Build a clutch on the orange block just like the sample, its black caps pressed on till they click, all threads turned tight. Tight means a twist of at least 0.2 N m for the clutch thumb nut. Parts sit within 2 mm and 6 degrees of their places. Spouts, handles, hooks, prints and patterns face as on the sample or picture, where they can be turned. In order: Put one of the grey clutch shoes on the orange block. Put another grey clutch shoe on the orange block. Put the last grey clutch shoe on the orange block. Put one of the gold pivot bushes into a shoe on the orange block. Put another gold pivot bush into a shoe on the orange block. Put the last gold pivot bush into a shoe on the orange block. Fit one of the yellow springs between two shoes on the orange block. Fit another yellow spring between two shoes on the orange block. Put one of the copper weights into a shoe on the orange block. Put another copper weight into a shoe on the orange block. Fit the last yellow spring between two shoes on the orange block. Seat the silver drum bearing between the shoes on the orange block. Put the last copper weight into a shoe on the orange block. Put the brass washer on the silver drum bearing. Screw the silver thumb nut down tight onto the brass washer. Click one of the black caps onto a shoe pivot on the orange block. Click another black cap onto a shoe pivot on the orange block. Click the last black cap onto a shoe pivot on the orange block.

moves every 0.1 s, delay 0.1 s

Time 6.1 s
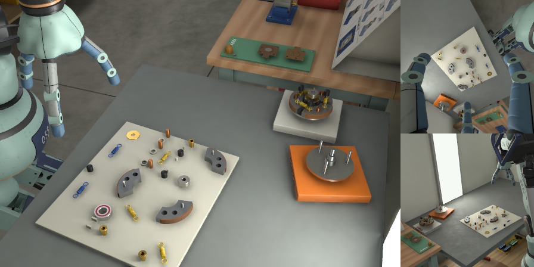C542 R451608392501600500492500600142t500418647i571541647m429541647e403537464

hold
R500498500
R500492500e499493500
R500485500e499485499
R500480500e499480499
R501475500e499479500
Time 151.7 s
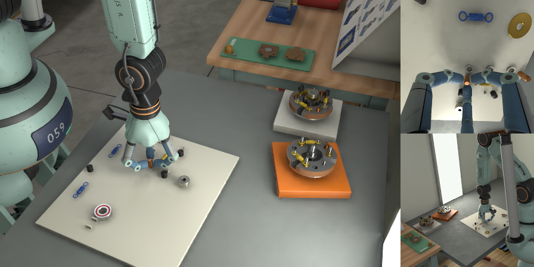C542 R477677421500600500579500561016t500484632i514508632m487508633e461529427

hold
Rt500505500i496498500m504498500
hold
Rt500505500i496498500m504497500
Rt500505500i496498500m504497500
Rt500499500i500499500m501500500
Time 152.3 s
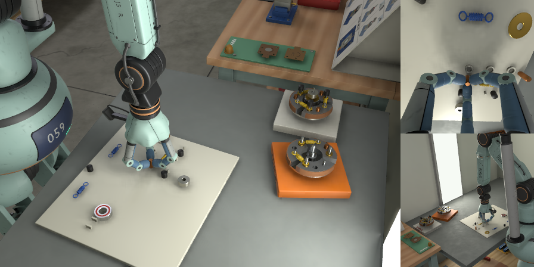C542 R477677421500600500579500561007t500489633i511506633m490506633e461529427

Rt500501499i497498498m503499498
Rt500502498i497498497m504498497
Rt500504498i496498497
Rt500503498
hold
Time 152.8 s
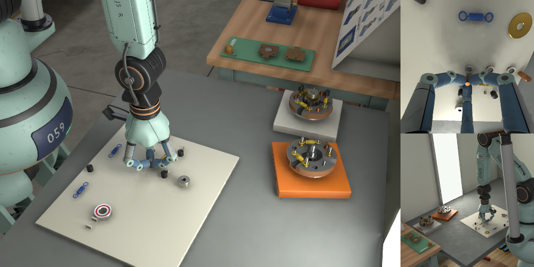C542 R477677421500600500579500561006t500489632i510506632m491505633e461529427

hold
R500493500
R500485500
R501476500
R506470500
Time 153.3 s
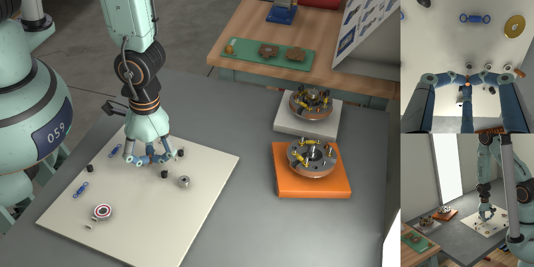C542 R477671421500600500579500561006t500490632i510506632m491505633e456524428

R521468500500499500500
R536470500500497500500
R547476501500496500500
R551483502500495500500
R554488502500495500500
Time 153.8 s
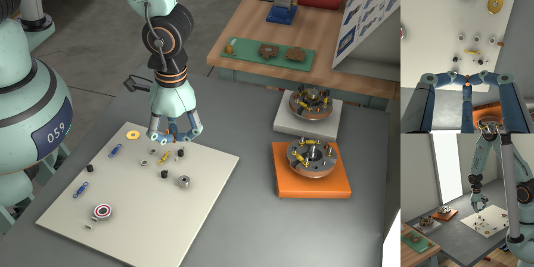C542 R496656422500600500576500566006t500490632i510506632m491505633e453520433

R554491501500495500500
R555493501500495499500
R556495501500495499500
R555498502500495499500
R555499502500495499500
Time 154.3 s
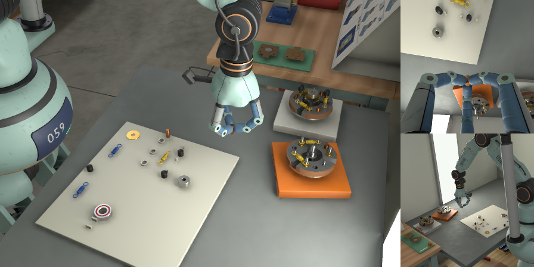C542 R526653423500600500569500572006t500490632i510506632m491505633e465530435

R553501502500495499500
R552503501500495499500
R547506500500496499500
R539509501500497499500
R524515501
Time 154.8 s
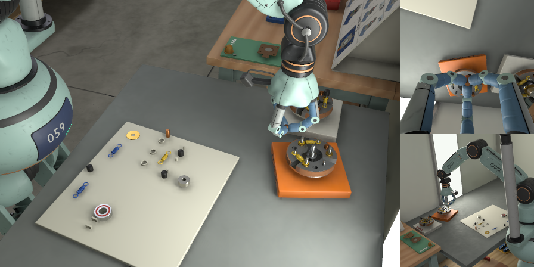C542 R552655424500600500563500578006t500490632i510506632m491505633e478548435

R511519500
R503517500
R500513500
R500506500
hold
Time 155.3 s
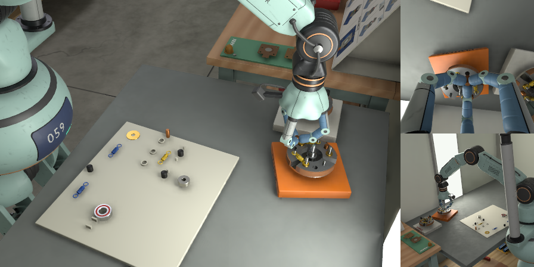C542 R555662425500600500563500578006t500490632i510506632m491505633e481554435

hold
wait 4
R499503500
R499506500500500499500
R500506500
R500503500
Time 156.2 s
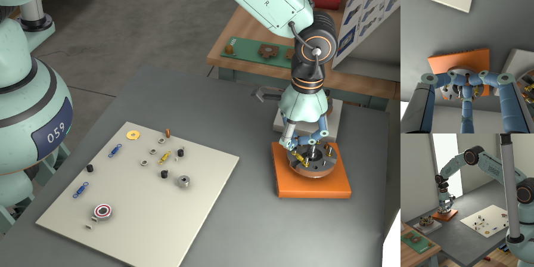C542 R555664425501600500563499578006t500490632i510506632m491505633e482554435

R500502500
R500502500
R500503500t500502499m504497497
hold
R500501500
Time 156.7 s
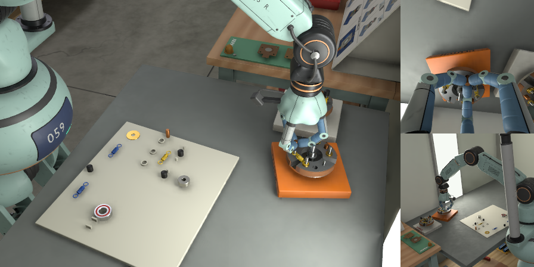C542 R555665425501600500563499578006t500489632i510506632m491505632e482555435

hold
hold
Rt500501499i498499499m502499498
Rt500500499i499500500m501500500
Rt500498500i502501500m498501500
Rt500497500i503502500m497501500
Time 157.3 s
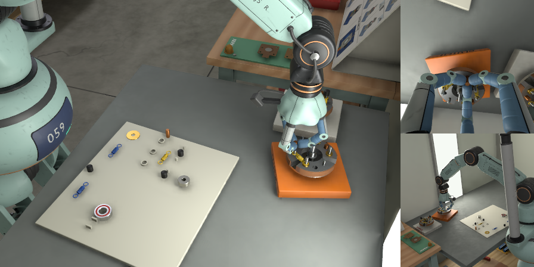C542 R555665425501600500563499578008t500488632i511506633m490506633e482555435

hold
Ri501500500m499501500
hold
hold
R500494500t500494500i504503500m494503500
R499487500
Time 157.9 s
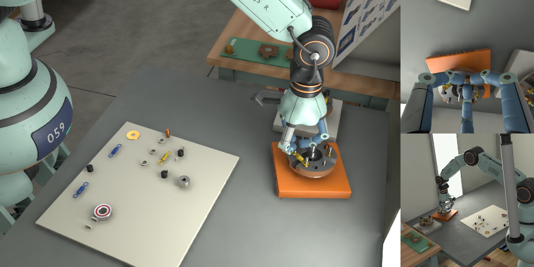C542 R555665425501600500563499578012t500486632i513507632m488507633e482555435

R494481500500499500500i504503500
R487480501500497500500
R474483502500491500500
R461490503500483500500
R453495503500476501500
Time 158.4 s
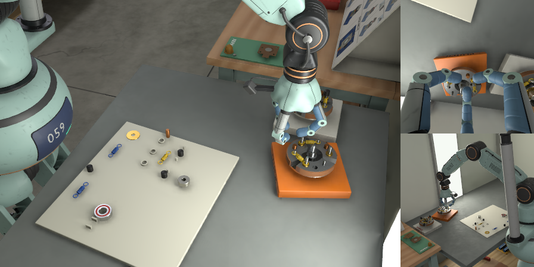C542 R546656425502600500555499584024t500480632i517510632m483510633e474541436

R450497504500470501500
R450499504500467501500
R450501504500467501500
R450504504500467501500
R451505504499467501500
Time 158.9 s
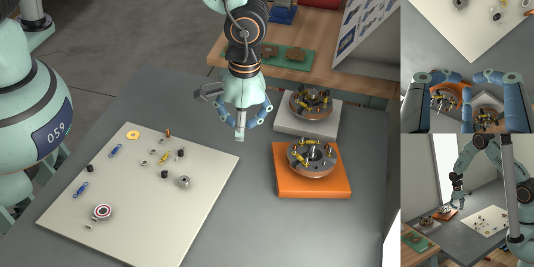C542 R519656427502600500500500600024t500480632i517510632m482510633e461527436

R452507504499467501500
R452509504500467501500
R453512503500467501500
R458514503500468501500
R465517503500468501500
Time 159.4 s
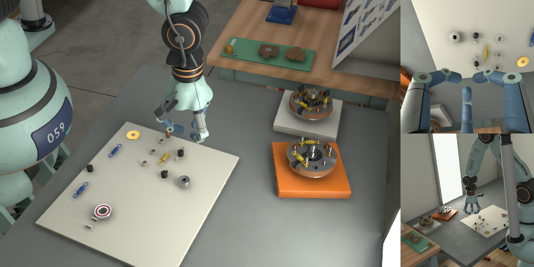C542 R493661428501600500442501582024t500480632i517510632m482510633e455521435

R472519502500469501500
R481520501500475501500
R489518501500483501500
R495515501500491500500
R498511500500496500500
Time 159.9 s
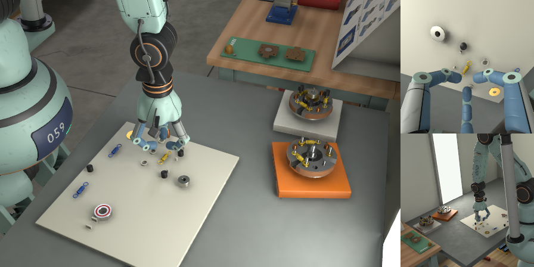C542 R482671429500600500413500549024t500480632i517510632m482510633e460525433

R500506500
hold
hold
hold
hold
R500503500500501500500
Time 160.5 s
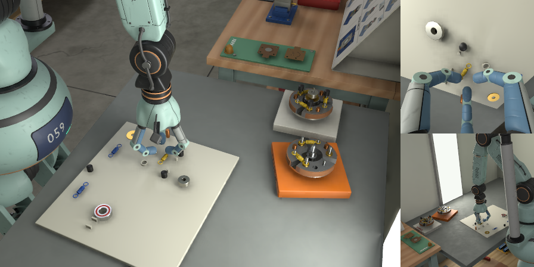C542 R482673429500600500412500547024t500480632i517510632m482510633e461527433

R500506500
R500507500
R500508500
R500508500
R500507500
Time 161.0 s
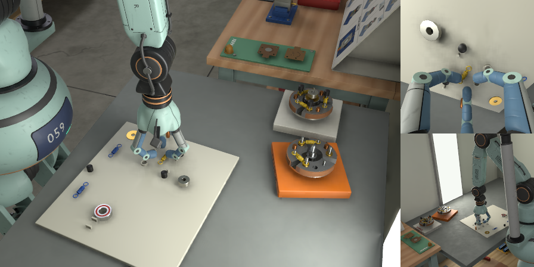C542 R482677429500600500412500548024t500480632i517510632m482510633e464530432

R500505500
R500503500
hold
hold
Ri498499501m502499501
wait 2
Ri498499501m502499501
Ri498499501m502499501
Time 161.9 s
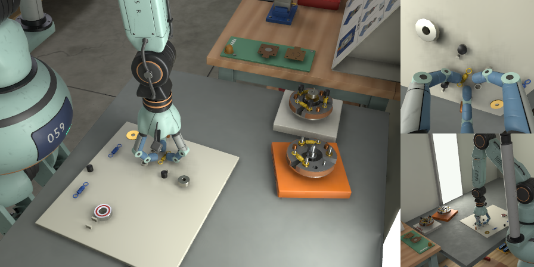C542 R482678429500600500412500548020t500480632i515509634m485508634e465531432

hold
Ri498498500m503499500
Ri498498499m503499499
Ri497498499m503499499
Rm503498499
Ri497499499m503498499
Ri497499499
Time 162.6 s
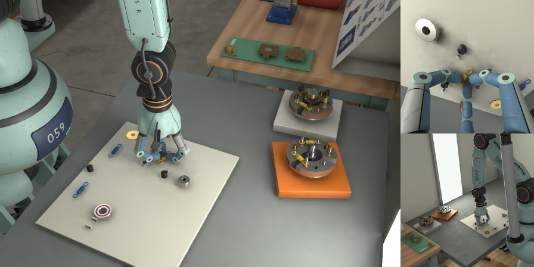C542 R482678429500600500412500548014t500480632i511506633m489506633e465531432

Rt500505500i495497499m505497499
hold
Rt500506500i496497500m505497500
Rt500501500i499500500m501499500
Rt500503498i497498497m503498497
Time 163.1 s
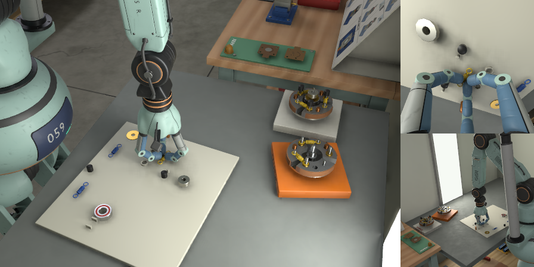C542 R482678429500600500412500548006t500484633i507504634m493504634e465531432

Rt500504497i496497496m504497495
hold
Rt500505498i495496497m505496497
Rm505496497
hold
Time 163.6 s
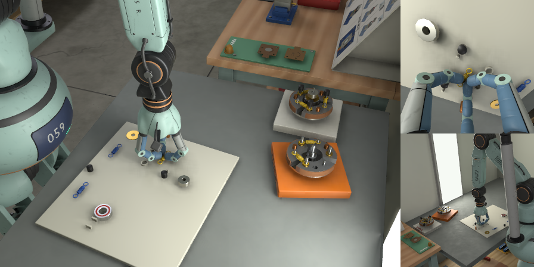C542 R482678429500600500412500548005t500484633i506504632m494504633e465531432

Rt500505497
R500499500
R500494500
R500487500
R501479500
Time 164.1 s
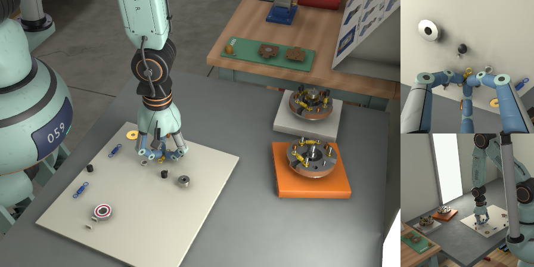C542 R482676429500600500412500548005t500484634i506504633m494504633e463528433

R505472499
R518469497
R531471495
R542476493500501501500
R548482492
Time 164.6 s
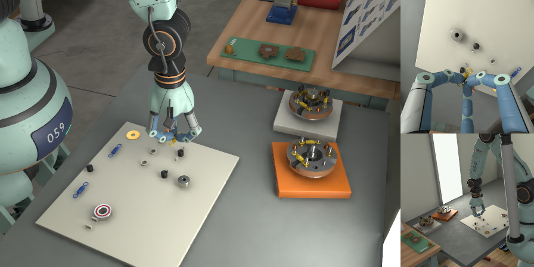C542 R494661427500600500412500548005t500484634i506504633m494504633e455521435

R551487492
R551490492500500501500
R552492492
R552494492
R552496492500501500500
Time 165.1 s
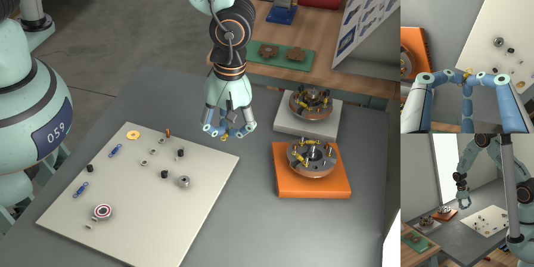C542 R522655423498600500413498548005t500484634i506504633m494504633e464530434

R552497492
R553499492500500500500
R552500492
R550501492500500500500
R549502492
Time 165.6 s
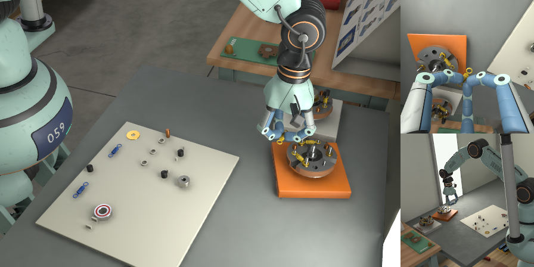C542 R550654419496600501413496549005t500484633i506504633m494504633e478549433

R544504493
R538505494500501499500
R528508495
R520510496
R511510498
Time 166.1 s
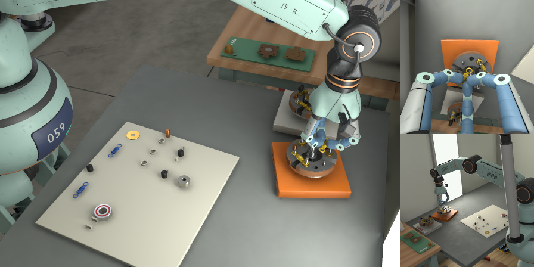C542 R568658417496600501413496550005t500484633i506504633m494504633e488573432

R504509499
R500505500
R500502500
hold
hold
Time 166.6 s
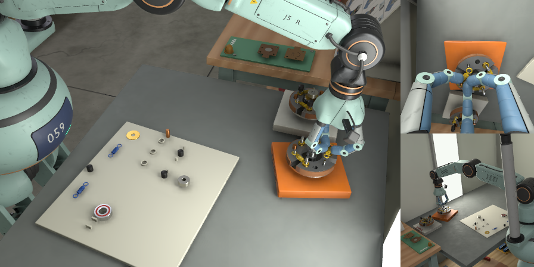C542 R569660417496600501413497550005t500484633i506504633m494504633e488576432

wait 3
R500501500
R500502501500499500500
R500503501
hold
R500502500
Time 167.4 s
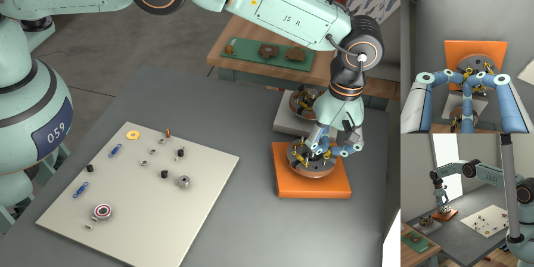C542 R569661417496600501413497549005t500484633i506504633m494504633e488576432

R500503500
R500505500
R500505500
hold
hold
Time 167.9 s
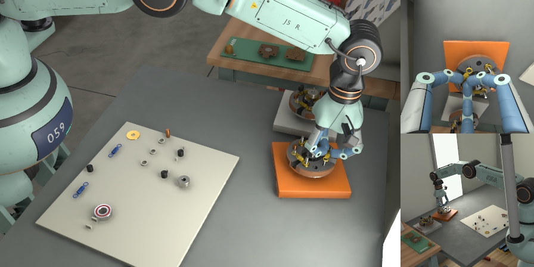C542 R569663417497600501413497549005t500484633i506504633m494504633e489577432

hold
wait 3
R500501500500501501500
R500502500
R500503500500500500500
R500503500
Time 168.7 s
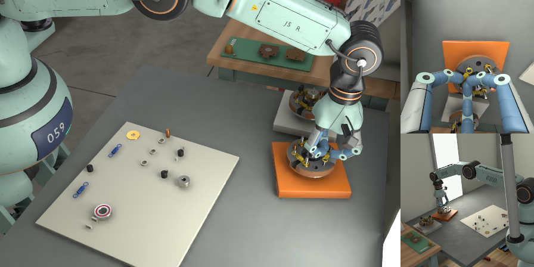C542 R569664417496600501413496550005t500484633i506504633m494504633e489579432

R500503500
R500503500
R500504500
hold
R500503500
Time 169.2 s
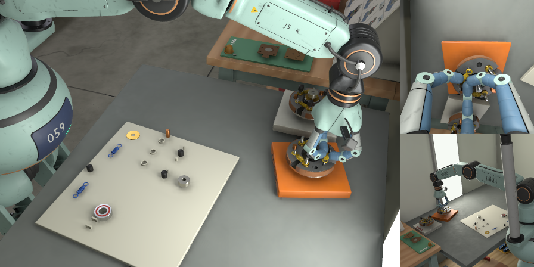C542 R569665417496600501413496549005t500484633i506504633m494504633e489579432

hold
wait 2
R500502500501500500500t500502499i498498498m502498498
R500501499t500501500i499500500m501500500
R500500499501500499500t500498500i502501500m498501500
R501499499t500496500i503502500m497502500
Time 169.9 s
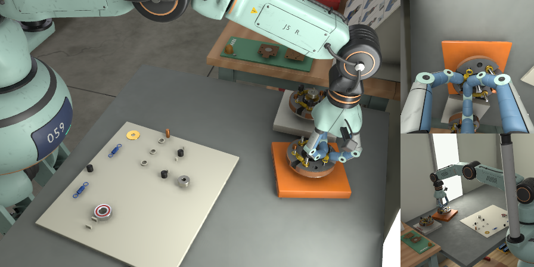C542 R569665417496600502413496549005t500484633i506505633m494505633e489579431

R501496499
R501494500t500501500i505502500m495503500
Rt500504500m496502500
R500498500
hold
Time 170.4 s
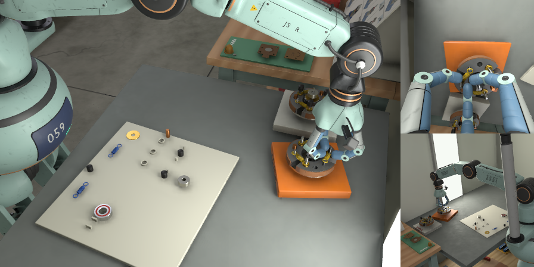C542 R569663417497600502413497549014t500483633i512507633m488508633e488578431

Rt500501500
Rt500506500i496497500m504497500
R499500499499500499500t500503499i497498498m503497498
R498500499498500497500t500507495i491494493m510494493
R498501499t500503498i497498497m504497497
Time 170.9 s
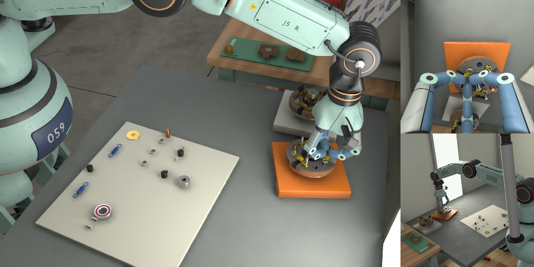C542 R569663416499600501413499549004t500489632i509505631m492505631e488575431

R499502499t500506497i493496496m507496495
R500508499t500499501i501501502m499500501
R500512500t500499501i500500501m500500501
R500515501i501501502m499501502
R500520500t500501501i498499500m503499500
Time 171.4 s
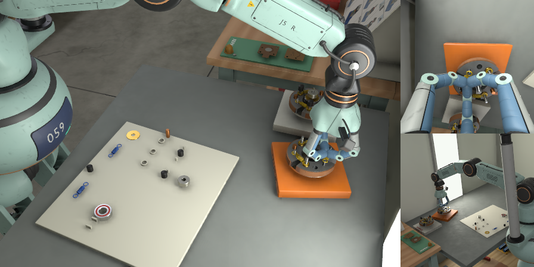C542 R569665416501600500413501549000t500492629i507503629m493504629e488575431

R500522500t500504499i494497497m506497497
R499521501t500505499i493496497m508495496
R499521501t500506499i492495496m509495496
Rt500506499i491495496m510494495
Rt500507498i490495495
